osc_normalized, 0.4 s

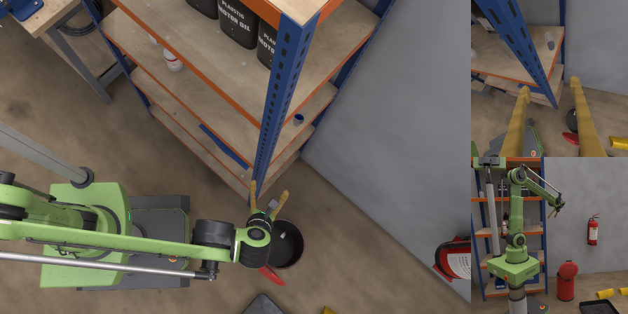R 676 85 1129, 24 67 -71, 94 -34 0, 85. Camera 575 -111 2213, 0 27 -96, 100 -3 -1

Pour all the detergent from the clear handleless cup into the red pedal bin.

[0.383, 0.069, -0.208, 0.263, -0.063, 0.315, -0.70]
